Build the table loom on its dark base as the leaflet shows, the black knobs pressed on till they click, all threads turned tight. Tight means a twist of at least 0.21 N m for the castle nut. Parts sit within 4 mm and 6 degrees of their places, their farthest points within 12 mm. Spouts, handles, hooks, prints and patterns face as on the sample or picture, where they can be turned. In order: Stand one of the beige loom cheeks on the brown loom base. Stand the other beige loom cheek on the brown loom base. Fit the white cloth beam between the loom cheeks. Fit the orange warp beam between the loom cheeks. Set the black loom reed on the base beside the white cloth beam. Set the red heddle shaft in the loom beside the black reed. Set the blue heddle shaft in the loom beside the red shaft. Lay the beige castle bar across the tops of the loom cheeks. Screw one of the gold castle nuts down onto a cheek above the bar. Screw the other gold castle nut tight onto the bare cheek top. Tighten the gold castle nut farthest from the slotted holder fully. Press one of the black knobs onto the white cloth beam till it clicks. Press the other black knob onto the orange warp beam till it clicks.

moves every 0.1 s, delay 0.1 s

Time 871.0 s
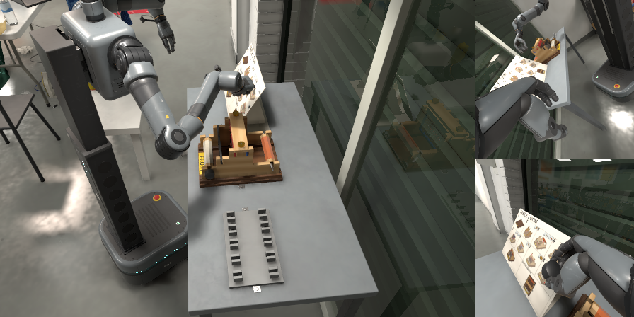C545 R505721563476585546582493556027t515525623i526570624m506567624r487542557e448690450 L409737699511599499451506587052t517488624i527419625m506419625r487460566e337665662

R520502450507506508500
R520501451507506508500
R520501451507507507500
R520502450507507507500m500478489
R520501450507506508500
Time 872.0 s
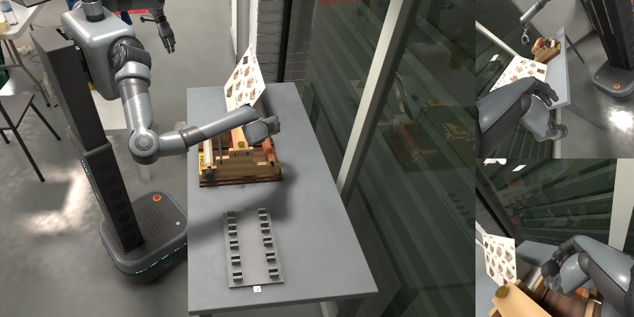C545 R526721508470560574594506533027t519525623i526571625m506566624r486543556e431686441 L409737699511599499451506587052t517488624i527419625m506419625r487460566e337665662

R518503452507506507500
R518506454507506507500t506549473
R516513461507507508500
R512523471506507508500
R507535482506507507500
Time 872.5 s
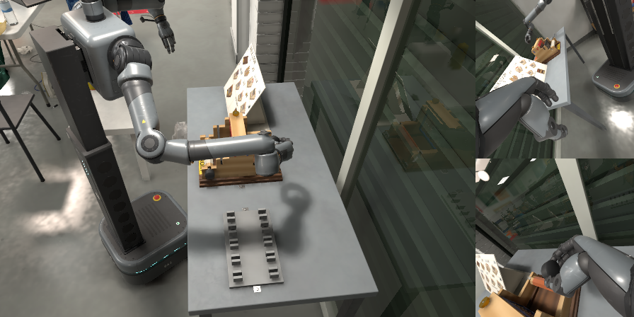C545 R536724483473544585596515522027t518525623i526570625m506566624r486543556e438689444 L409737699511599499451506587052t517488624i527419625m506419625r487460566e337665662

R503545491507507507500
R500551497507507508500
R500553499507507507500
R500552499506506507500
R500546500505505506500
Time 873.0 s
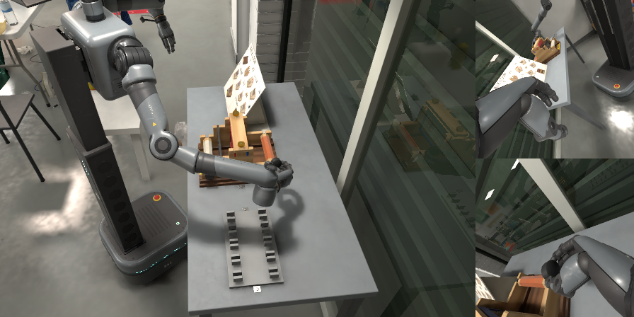C545 R538748478479528594596527513027t517525623i526570625m506566624r486543556e445697454 L409737699511599499451506587052t517488624i527419625m506419625r487460566e337665662

R500539501504505505500
R498527506503504504500
R498514510
R498506510500501501500
R499501508
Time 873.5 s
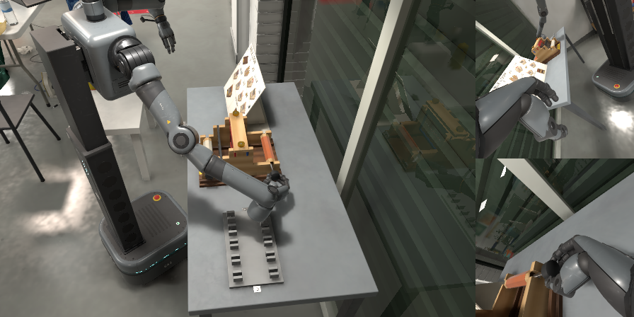C545 R538765481484519597594534509027t517525623i526570625m506566624r486543556e456700465 L409737699511599499451506587052t517488624i527419625m506419625r487460566e337665662

R499500505
hold
R500500501
hold
hold
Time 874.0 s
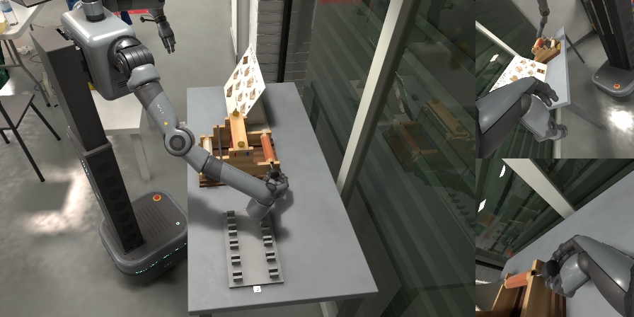C545 R538766484485519597594534508027t517525623i526570625m506566624r486543556e453702464 L409737699511599499451506587052t517488624i527419625m506419625r487460566e337665662

hold
R499500500502500500500
R499500502503500501500
R499500503503500501500
R499500502503500500500
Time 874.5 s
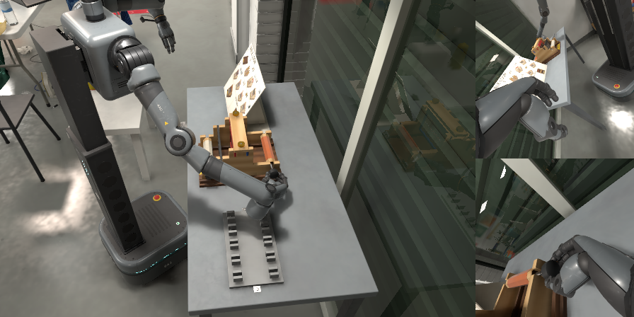C545 R537766484485517597594534509027t517525623i526570625m506566624r486543556e454702465 L409737699511599499451506587052t517488624i527419625m506419625r487460566e337665662

R499500501503500500500
hold
hold
hold
R500500500499501500500
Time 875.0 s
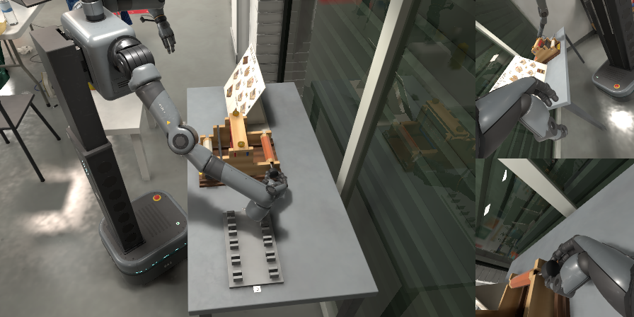C545 R537766485485513598593534510027t517525623i526570625m506566624r486543556e456701466 L409737699511599499451506587052t517488624i527419625m506419625r487460566e337665662

R500500501499502500500
R499500502
R499500504500501500500
R500500507
R499500508t506549474
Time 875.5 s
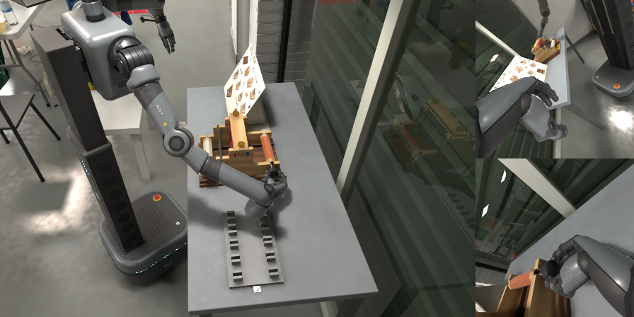C545 R537766486487514598594534508027t517525623i526570625m506566624r486543556e452703465 L409737699511599499451506587052t517488624i527419625m506419625r487460566e337665662

R499500508
R499500506
R499500503
hold
hold
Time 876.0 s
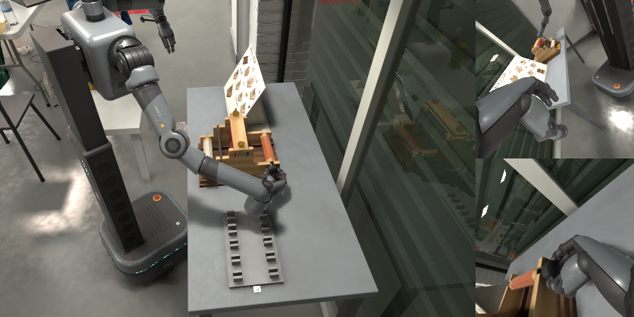C545 R537766489487514598594534508027t514526622i526570625m506567624r486543556e449705465 L409737699511599499451506587052t517488624i527419625m506419625r487460566e337665662

R499500503
R499500505
R499500508t510549474m500476488
R498500511
R498500513
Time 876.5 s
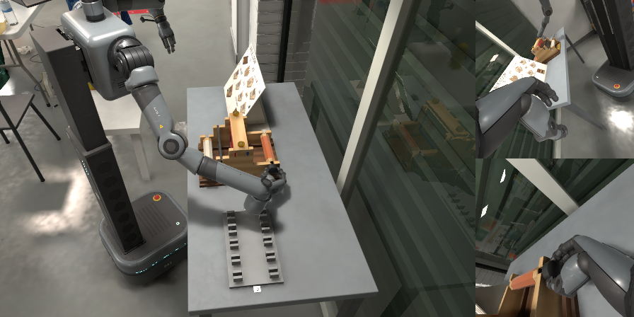C545 R537766490488514598594534507027t514526622i526570624m506567624r486543556e447706465 L409737699511599499451506587052t517488624i527419625m506419625r487460566e337665662

R498500516
R498499519 L499502503
R498499521 L498502504
L498502504
R498500518 L498503504
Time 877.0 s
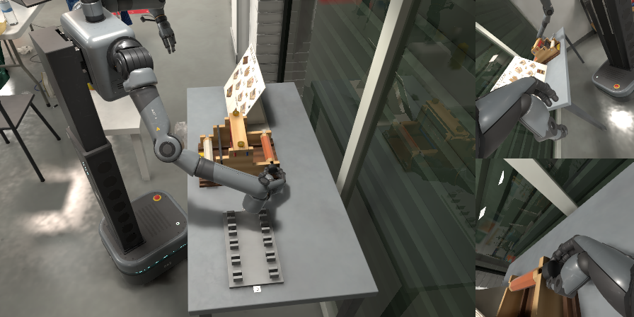C545 R537766491490515598594535505026t514525622i526570624m506567624r486543556e444707464 L409737698511599500452506587052t517488624i527419625m506419625r487460566e338665662

R499500514 L498503504499499500500
R499499509
R500499505
R500499500
R500499497 L501501502
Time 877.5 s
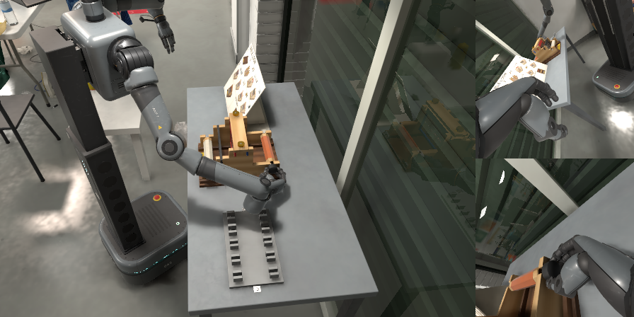C545 R537766491488514598594535506027t514525622i526570624m506567624r486543556e446706465 L408737699511599499450506587052t517488624i527419625m506419625r487460566e337665662

R500499494 L502501501500501500500
R500499494 L503500499
R499499495 L503499498
R499499495 L503499498
hold
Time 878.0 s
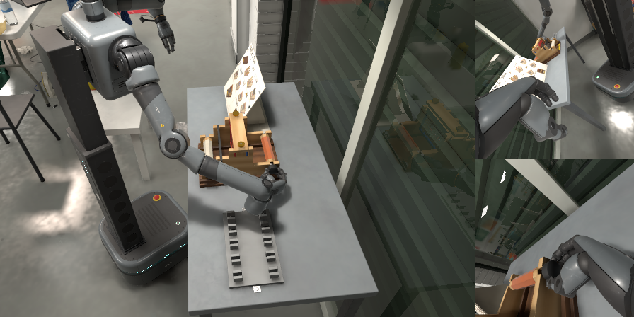C545 R537766490487514598594534507027t514525623i526570624m506567624r486543556e448705465 L409737699511599499451506587052t517488624i527419625m506419625r487460566e337666662

Rt509549473i497470489m500475487
R499500495499500500500t506539483i498477493m500481491
R499500497t502514497i499492499m500493498
R499500498t500499500i500501500m500501500 L499499499
R499500498t500499500
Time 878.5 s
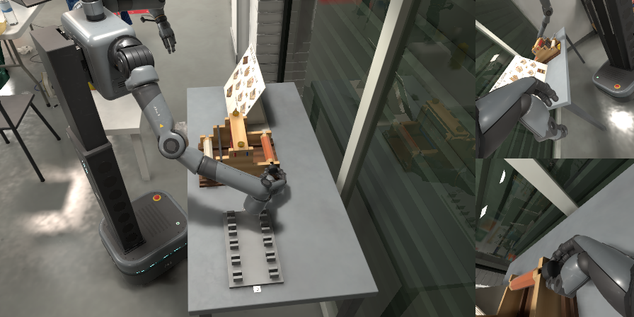C545 R537766490488515598594534506029t515524623i526571625m506568625r486543556e447705465 L409737699511599499451506587052t517488624i527419625m506419625r487460566e337666662

Rt500499499i500501499m500501499 L499500500
R500500499500499500500t500499499i500501499m500501499 L498500500
Rt500494500i500505500m500504499r500499502 L498500500
Rt501489500i501512500m500511499r500499505
R500499500t502488501i501513501m500514500r500499505
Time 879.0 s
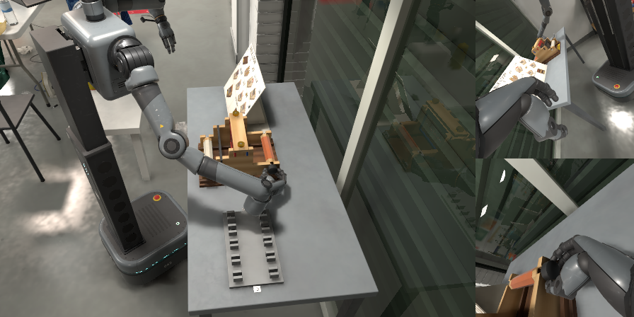C545 R537766489487515598594534507039t515519623i526576624m506573624r486542557e448705465 L409738699511599499451506587052t517488624i527419625m506419625r487460566e337666662

Rt502493501i501507500m500509500r500499505
R500500501i500501500r500499505 L499500500
Ri500497499r500499505
R500500500t500501500i500498500m500499500 L500500500
R500500495
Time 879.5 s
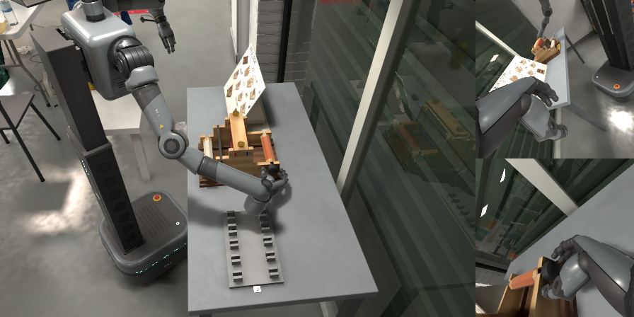C545 R537766489487515598594534507057t517510624i527584624m506584624r487541565e448705465 L409738699511599499451506587052t517488624i527419625m506419625r487460566e337666662

R501500488
R503495480
R503488473
R502477472t500494500i500505500m500506500
R502466474t500489500i501511500m500512500
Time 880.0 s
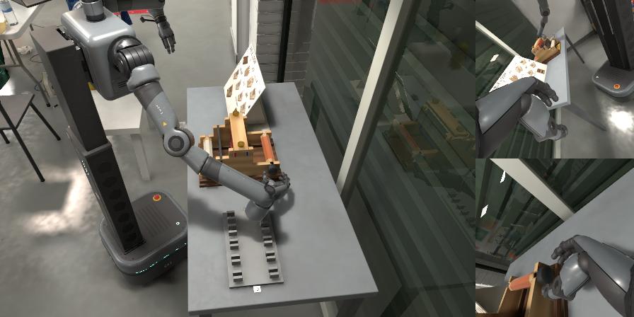C545 R538762480487515598594534507057t517510623i527584625m506583624r487541566e452702464 L409738699511599499451506587052t517488624i527419625m506419625r487460566e337666662

R501462477t500489500
R501465481
R501476488i500502500
R501490495
hold
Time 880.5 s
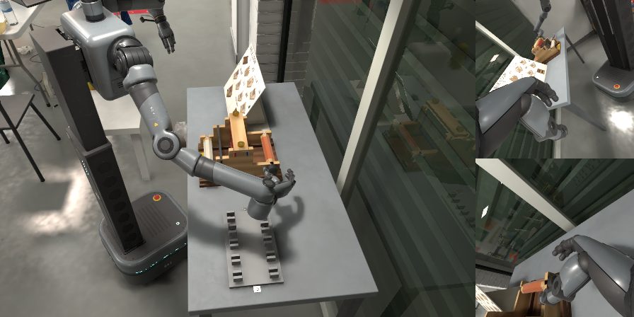C545 R538746470487515598594534507080t516498623i528595625m506595624r487541566e447697455 L409737699511599499451506587052t517488624i527419625m506419625r487460566e337666662

hold
hold
hold
hold
hold
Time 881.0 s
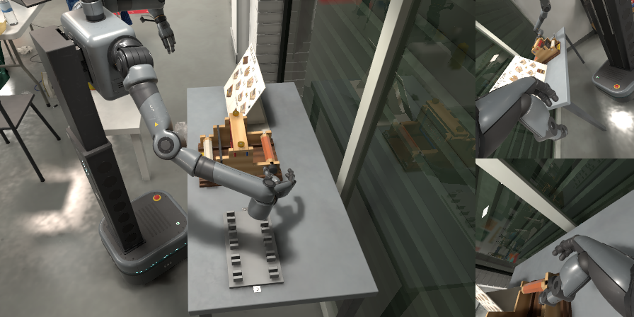C545 R539745470487515598594534507080t516498623i528595625m506595624r487541566e447697455 L409737699511599499451506587052t517488624i527419625m506419625r487460566e337666662

hold
hold
hold
hold
hold
